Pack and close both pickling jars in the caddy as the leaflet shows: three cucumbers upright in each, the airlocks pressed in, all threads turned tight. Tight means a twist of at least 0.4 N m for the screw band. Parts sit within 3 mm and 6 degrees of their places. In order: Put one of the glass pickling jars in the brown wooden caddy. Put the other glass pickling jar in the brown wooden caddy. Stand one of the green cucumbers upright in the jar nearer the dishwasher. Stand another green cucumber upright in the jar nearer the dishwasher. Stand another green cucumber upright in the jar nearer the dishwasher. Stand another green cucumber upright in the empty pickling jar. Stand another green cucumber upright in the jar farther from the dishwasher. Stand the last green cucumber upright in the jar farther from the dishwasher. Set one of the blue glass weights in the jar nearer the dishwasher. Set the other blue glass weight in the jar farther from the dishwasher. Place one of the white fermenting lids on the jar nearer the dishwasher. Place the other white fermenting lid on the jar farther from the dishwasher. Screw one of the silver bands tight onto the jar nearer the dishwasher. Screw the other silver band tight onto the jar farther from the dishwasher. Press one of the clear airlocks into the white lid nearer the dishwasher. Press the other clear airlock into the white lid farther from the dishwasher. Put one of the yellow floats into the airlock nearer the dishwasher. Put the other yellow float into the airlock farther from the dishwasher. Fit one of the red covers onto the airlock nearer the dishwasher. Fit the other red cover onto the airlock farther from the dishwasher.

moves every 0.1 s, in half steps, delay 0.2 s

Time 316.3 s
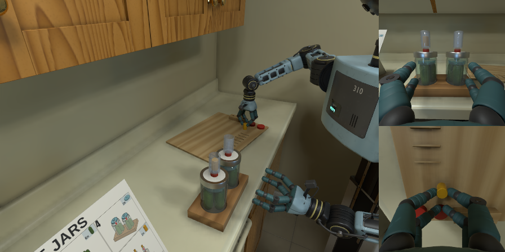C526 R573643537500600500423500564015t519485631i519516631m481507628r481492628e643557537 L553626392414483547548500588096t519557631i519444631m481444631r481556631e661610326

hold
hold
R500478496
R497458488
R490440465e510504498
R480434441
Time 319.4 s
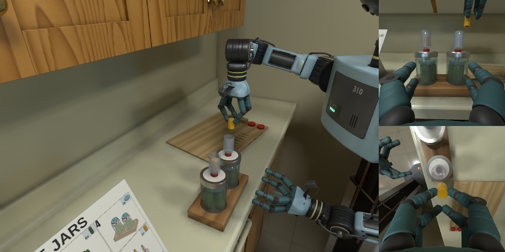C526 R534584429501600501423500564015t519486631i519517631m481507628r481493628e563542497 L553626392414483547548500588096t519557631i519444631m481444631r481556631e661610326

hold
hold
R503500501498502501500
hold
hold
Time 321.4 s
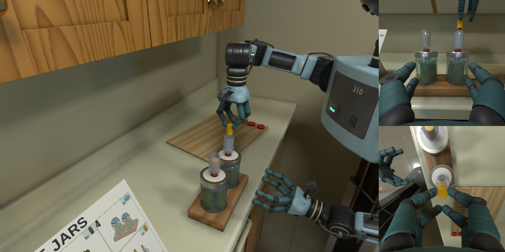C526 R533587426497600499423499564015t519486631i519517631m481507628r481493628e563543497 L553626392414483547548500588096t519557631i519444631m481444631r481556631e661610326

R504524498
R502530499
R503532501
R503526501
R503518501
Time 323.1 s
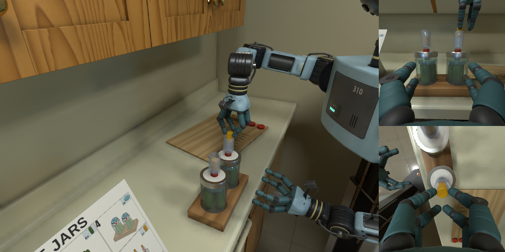C526 R534594426495600498423498564024t518481631i519521632m481511629r481489629e563547498 L553626392414483547548500588096t519557631i519444631m481444631r481556631e661610326

Rm500506501r500494501
Rm500504501
hold
Rr500499500
Rr500499500
hold
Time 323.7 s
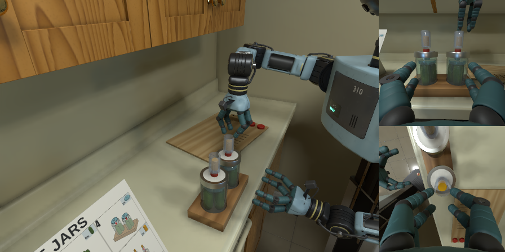C526 R534594426495600498423498564028t518478631i519522632m481521631r481479631e563547498 L553626392414483547548500588096t519557631i519444631m481444631r481556631e661610326

hold
R503482503
R506466510t500495500i500505500m500506500r500494500
R517468530500502500500t500490500i500510500m500511500r500489500
R531484554500506500500
R545508583500516500500r500494500
R554522605499526498500
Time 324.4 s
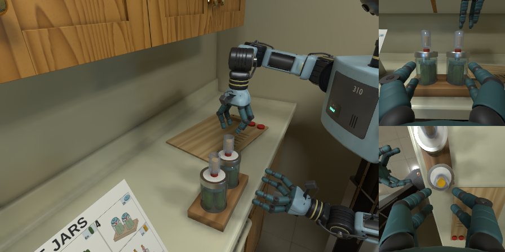C526 R536590431495600498424498565045t518469631i519531632m481530631r481469631e565545502 L553626392414483547548500588096t519557631i519444631m481444631r481556631e661610326

R559532618501536497500
R561538624501544497500
R561542624503548497500e598520598
R559544623502550495500
R557546624500552496500
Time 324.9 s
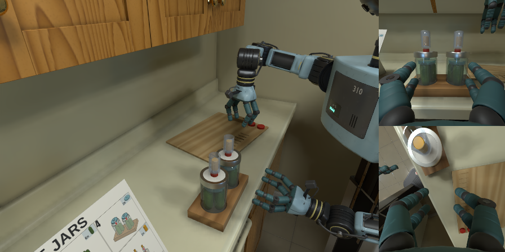C526 R547597455495600499444498583048t518468631i519532632m481532631r481468631e580550522 L553626392414483548548500588096t519557631i519444631m481444631r481556631e661610326

R555546624500552496500
R556548626501552497500
R556548626503550497500
R557548624501550497500
R557548624501550497500
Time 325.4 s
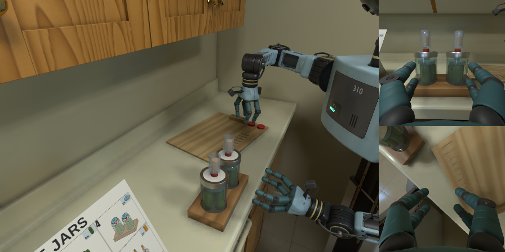C526 R557605478497600500473499596048t518468631i519532632m481532631r481468631e606555537 L553626392414483548548500588096t519557631i519444631m481444631r481556631e661610326

R561548622501548497500
R565548622501548497500e648514491
R568550619501548497500e641510479
R570552618501548497500e633508471
R573552615501550497500e619500464
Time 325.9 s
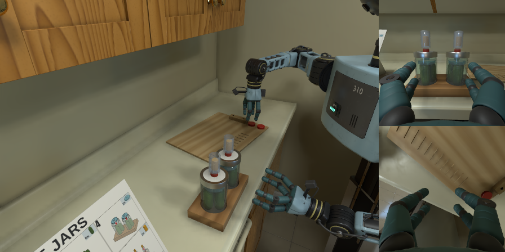C526 R568615502498600500507500600048t518468631i519532632m481532631r481468631e637558539 L553626392414483548548500588096t519557631i519444631m481444631r481556631e661610326

R574554612501550497500e609498460
R577558609501548497500e595496457
R576560607501544497500e578496459
R571562600501536497500e560494462
R562562589502526499500e542498472
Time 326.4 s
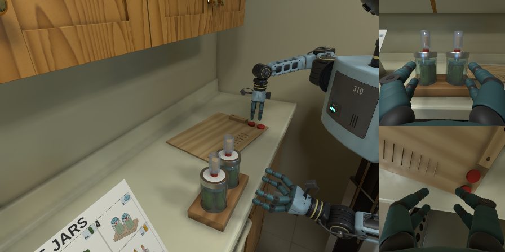C526 R583626525499600499539501592048t518468631i519532632m481532631r481468631e658558531 L554626392414483547548500588096t519557631i519444631m481444631r481556631e661610326

R547558561e524498484
R530552535e510502494 Le500500500
R514536514502502499500
hold
hold
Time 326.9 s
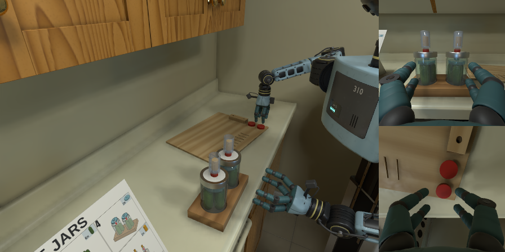C526 R592638537500600499549501587048t518468631i519532632m481532631r481468631e664558528 L554626392414483547548500588096t519557631i519444631m481444631r481556631e661610326

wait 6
R498498496
hold
hold
R498500496
hold
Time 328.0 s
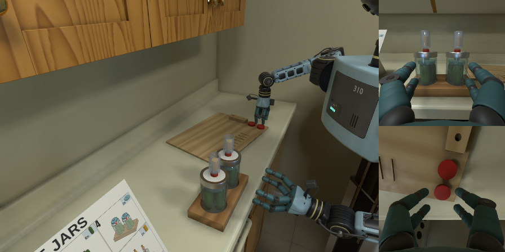C526 R592639537500600500549500587048t518468631i519532632m481532631r481468631e663558528 L554626392414483547548500588096t519557631i519444631m481444631r481556631e661610326

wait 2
R502514499
R504530498
R504540498
R502540499
R500532500
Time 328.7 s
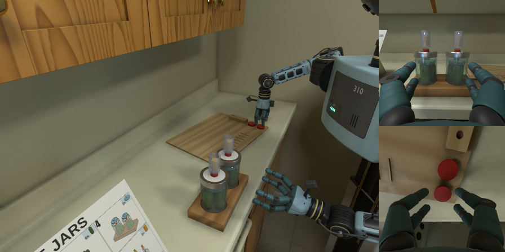C526 R592643537500600500549500587048t518468631i519532632m481532631r481468631e662558529 L554626392414483547548500588096t519557631i519444631m481444631r481556631e661610326

R499524498
R499514498
hold
hold
Rt500506500i500493500m500494500r500506500
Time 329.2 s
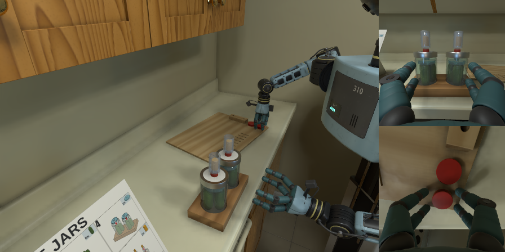C526 R592648537500600500550500587048t518468631i519532632m481532631r481468631e660559530 L554626392414483547548500588096t519557631i519444631m481444631r481556631e661610326

Rt500512500i500487500m500488500r500512500
Rt500513500i500487500m500488500r500512500
Rt500502500i500495500m500495500r500505500
Rt500505498i500492497m500493498r500507498
Rt500509497i500487495m500487496r500512496
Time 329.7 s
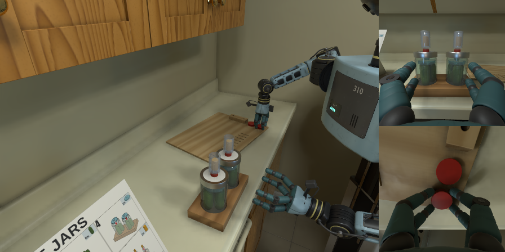C526 R592648537500600500549500587025t518480632i519521632m481522631r481478631e660559530 L554626392414483547548500588096t519557631i519444631m481444631r481556631e661610326

Rt500511497i500486495m500485495r500514495
Rt500508498r500513496
Rm500488496
Ri500487496m500492497r500513496
hold
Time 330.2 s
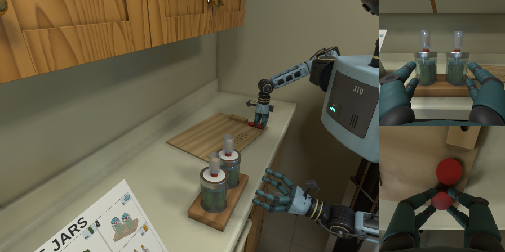C526 R592648537500600500549500587018t519484630i519518630m481516630r481481630e660559530 L554626392414483547548500588096t519557631i519444631m481444631r481556631e661610326

hold
R498472496i500487495m500489496e514504492
R494446492
R482418471502498499500
R465406447502494499500t499509497i500486495m500487496r500515495
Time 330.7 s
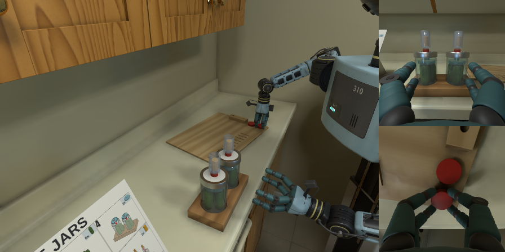C526 R592644537500600500550500587019t519482631i519518630m481518630r481481630e661559529 L553626392414483547548500588096t519557631i519444631m481444631r481556631e661610326

R451406423500488500500e481500512
R440410406500482500500m500487495e460508523
R436418397500478500500m500486495r500514495e444508532
R434424391499474498500e419504540
R432432387499474498500e403506542
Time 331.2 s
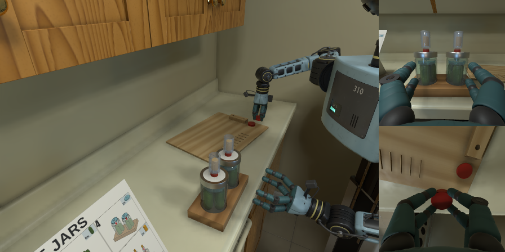C526 R583626523500600501542499591019t519483631i519517630m481518630r481481630e657559532 L554626392414482547548500588096t519557631i519444631m481444631r481556631e661610326

R433436383499472498500
R432438381498472501500
R436440379498472501500
R437442377498472501500
R438444374498472501500
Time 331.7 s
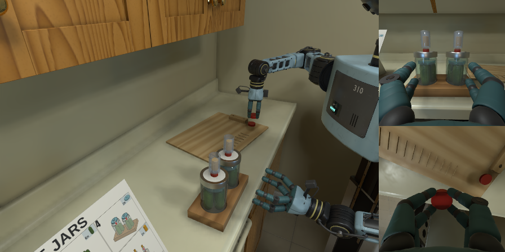C526 R569613501500600501524499597019t519483631i519517630m481518630r481481630e635558539 L553626392414483547548500588096t519557631i519444631m481444631r481556631e661610326

R440446373500470500500
R439448372497472499500
R439450372497472499500
R441450371498472501500
R441452371498470501500e360466423
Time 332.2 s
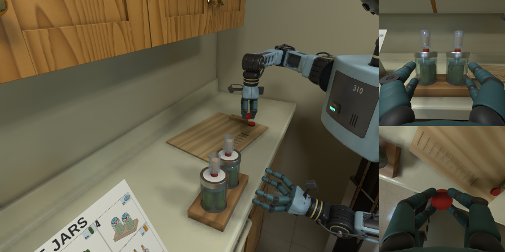C526 R556603476501600501505499600019t519483631i519517630m481518630r481481630e602554536 L553626392414483547548500588096t519557631i519444631m481444631r481556631e661610326

R441454371498470501500e370464410
R440454369498470501500e382464401
R440456369499470503500e394468394
R440458369499470503500e406470387
R439462372499472503500e420470384
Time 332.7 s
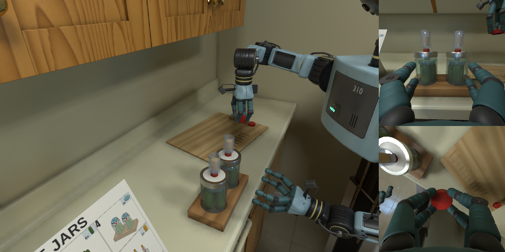C526 R544594451501600501484499599019t519483631i519517630m481518630r481481630e576547518 L553626392414483547548500588096t519557631i519444631m481444631r481556631e661610326

R437464372498472501500e430474377
R436466371498472501500
R435470369498470501500
R435474369497470503500
R434482369497474503500
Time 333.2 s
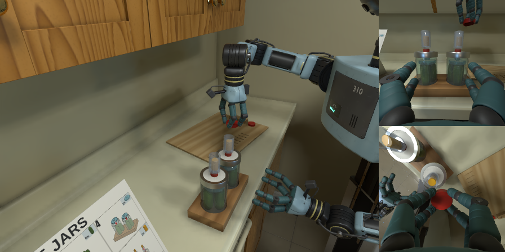C526 R530586425502600501465499594019t519483631i519517630m481518630r481481630e561542493 L553626392414483547548500588096t519557631i519444631m481444631r481556631e661610326

R435492373497478503500
R438508381499482503500i501487496m501486495r501514495
R447526396i501487496m501486495r501514495
R463542426i501486495m501486495r501514495
R481550458498496505500i501486495m501486495r501514495
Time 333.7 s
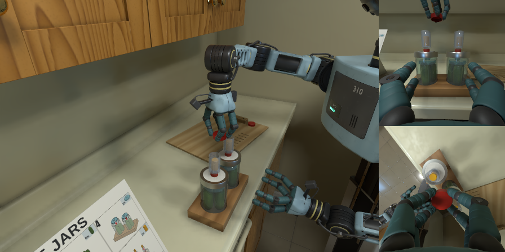C526 R517586400502600501451500587019t519483631i519518631m481518630r481481630e558542463 L553626392414483547548500588096t519557631i519444631m481444631r481556631e661610326

R492538486i501486495m501486495r501514495
R497522499i501486495m501486495r501514495
Ri501486495m501486495r501514495
Ri501486495m501486495r501514495
Ri502486495m502486495r502514495
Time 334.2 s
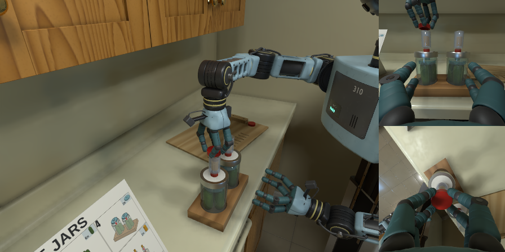C526 R514592395500600501450500587019t519483631i519518631m481518630r481481630e559545457 L553626392414483547548500588096t519557631i519444631m481444631r481556631e661610326

Ri502486495m502486495r502514495
Ri502486495m502486495r502514495
Ri502486495m502486495r502514495
Ri502486495m502486495r502514495
Ri502486495m502486495r502514495
Ri502486495m502486495r502514495
Ri502486495m502486495r502514495
Ri502486495m502486495r502514495
Ri502486495m502486495r502514495
Ri502486495m502486495r502514495
Ri502486495m502486495r502514495
R504498505i502486495m502486495r502514495
R507498506i502486495m502486495r502514495
Ri502486495m502486495r502514495
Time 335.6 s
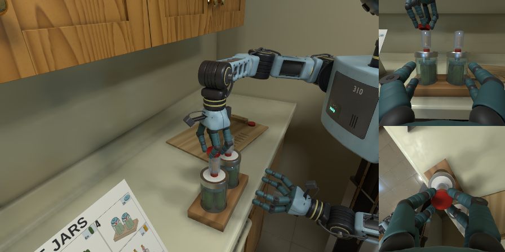C526 R514592395500600500450500587019t519483631i519518631m481518630r481481630e559545457 L553626392414483547548500588096t519557631i519444631m481444631r481556631e661610326

R504500505i502486495m502486495r502514495
Ri502486495m502486495r502514495
Ri502486495m502486495r502514495
Ri502486495m502486495r502514495
Ri502486495m502486495r502514495
R503502503i502486495m502486495r502514495
R504506505499500498500i502486495m502486495r502514495
R504510505i502486495m502486495r502514495
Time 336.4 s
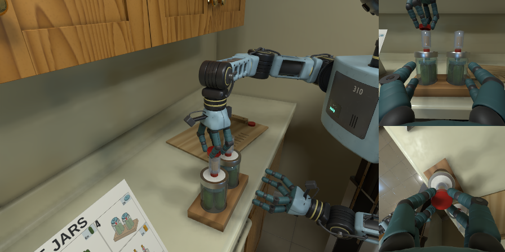C526 R515593395500600500450500587019t519483631i519518631m481518630r481481630e558546458 L553626392414483547548500588096t519557631i519444631m481444631r481556631e661610326

R504512505i502486495m502486495r502514495
R503512503i502486495m502486495r502514495
R503512503i502486495m502486495r502514495
R503512503i502486495m502486495r502514495
R503512503i503486495m503486495r503514495
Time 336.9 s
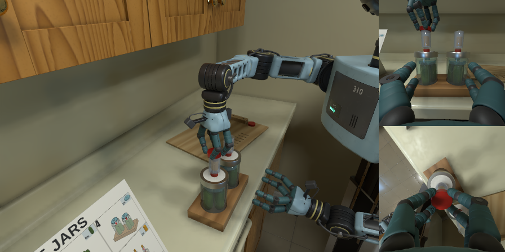C526 R515595396501600500450500587019t519483631i519518631m481518630r481481630e558547458 L553626392414483547548500588096t519557631i519444631m481444631r481556631e661610326

R503512501i503486495m503486495r503514495
R503508501i503486495m503486495r503514495
Ri503486495m503486495r503514495
Ri503486495m503486495r503514495
Ri503486495m503486495r503514495
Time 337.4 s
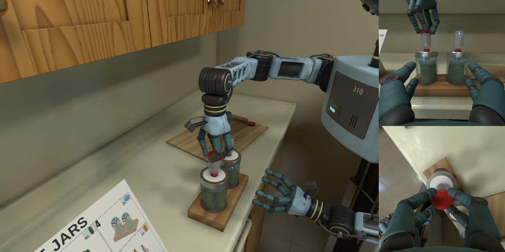C526 R515597396501600500450500587019t519483630i519518631m481518630r481481630e558548459 L553626392414483547548500588096t519557631i519444631m481444631r481556631e661610326

Ri503486495m503486495r503514495
Ri503486495m503486495r503514495
Rt499508497i503488496m503487496r503513496
Rt499504499i501494498m501494498r501506498
Rt500499500i500501500m500501500r500499500
Rt500497500i500503500m500503500r500497500
Rt500495500i500504500m500504500r500496500
Rt500489500i500510500m500510500r500490500
Rt500490500i500511500m500510500r500489500
Rt500494500i500507500m500506500r500494500
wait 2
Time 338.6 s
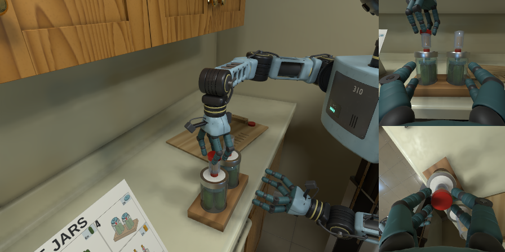C526 R515597396501600500450500587042t519471631i519529631m481529631r481471631e558548459 L553626392414483547548500588096t519557631i519444631m481444631r481556631e661610326

R504476505
R507452512500502500500t499498500i500502500m500502500r500498500
R518440538500504500500
R532444569500508500500m500502500
R546460602500514500500
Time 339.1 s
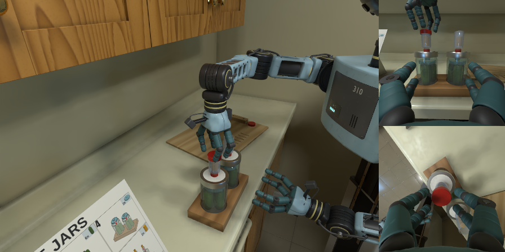C526 R516591398501600500451500587046t518469631i519531631m481531631r481469631e558545461 L553626391414482547548500588096t519557631i519444631m481444631r481556631e661610326

R555476624500520500500
R560492635500528500500
R562504637499532498500
R564512636501536497500
R564518636501538497500
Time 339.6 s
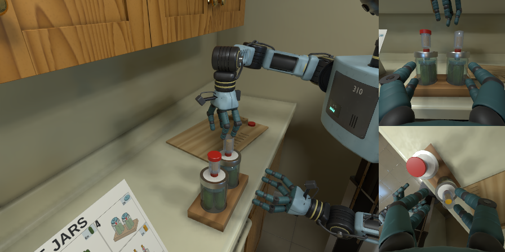C526 R527587422499600499466501594047t518469631i519531631m481531631r481468631e560543488 L553626392414483548548500588096t519557631i519444631m481444631r481556631e661610326

R564520636501540497500
R564524636501540497500e577514626
R564528636500540496500
R563530634500540496500
R563532632501540497500
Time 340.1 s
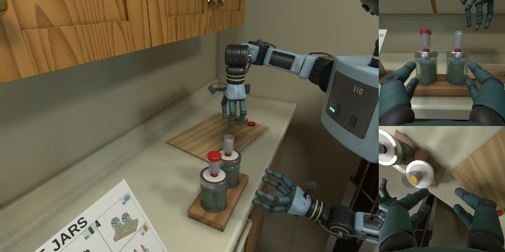C526 R539592450499600499492501600047t518469631i519531631m481532631r481468631e573546515 L553626392414483548548500588096t519557631i519444631m481444631r481556631e661610326

R563534632503538497500
R562536630503538497500
R562538630501538497500
R562540630502540499500
R564542629502540499500
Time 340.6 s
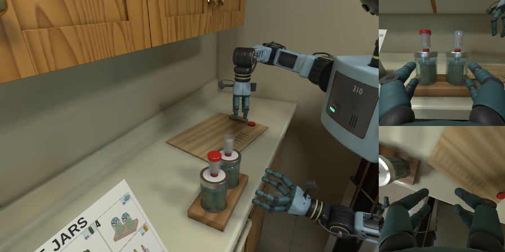C526 R549598473499600499516501599047t518469631i519531631m481532631r481468631e597552533 L553626392414483548548500588096t519557631i519444631m481444631r481556631e661610326

R563544628501540497500
R563544628501540497500
R560546627501538497500e641522501
R560548627504538498500e633520491
R560552627504540498500e621516483
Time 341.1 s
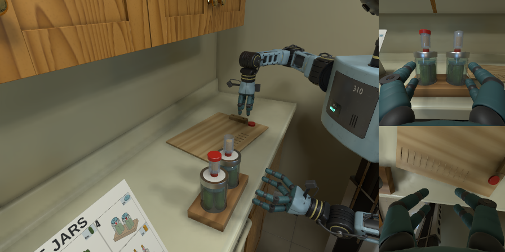C526 R562608502499600498545502589047t518469631i519531631m481532631r481468631e627558540 L553626392414483548548500588096t519557631i519444631m481444631r481556631e661610326

R560554625502540499500e609508477
R557558624502540499500e595506474
R557562624502538499500e582504473
R556566622504536498500e566504475
R556572615504530498500e552500479
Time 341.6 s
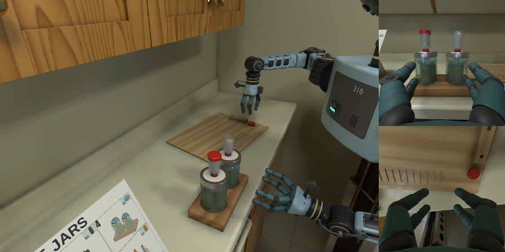C526 R573619527499600498567502574047t518469631i519531631m481532631r481468631e648560536 L554626392414483547548500588096t519557631i519444631m481444631r481556631e661610326

R551580604502524499500e533502485
R543584588502516499500e522502491
R529580561
R518570534
R508546514
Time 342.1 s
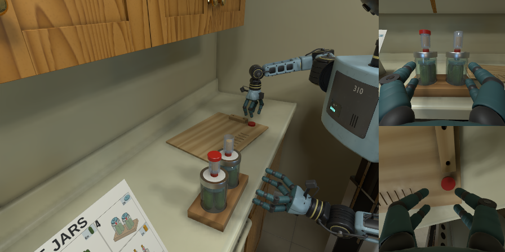C526 R581634544500600498576501565047t518469631i519531631m481532631r481468631e655561533 L554626392414483547548500588096t519557631i519444631m481444631r481556631e661610326

hold
hold
hold
hold
hold
hold
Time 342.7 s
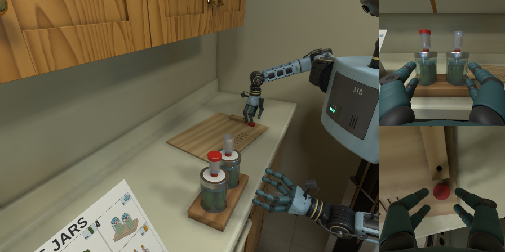C526 R582640547500600499577501564047t518469631i519531631m481532631r481468631e654560533 L554626392414483547548500588096t519557631i519444631m481444631r481556631e661611326

hold
hold
R500498494
R498498494
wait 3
R499514498503500501500
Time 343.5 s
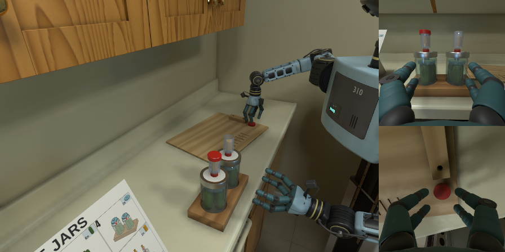C526 R582640546500600499577501564047t518469631i519531631m481532631r481468631e653560533 L554626392414483547548500588096t519557631i519444631m481444631r481556631e661611326

R497528499
R497536499
R497536499
R499528498
R499522498
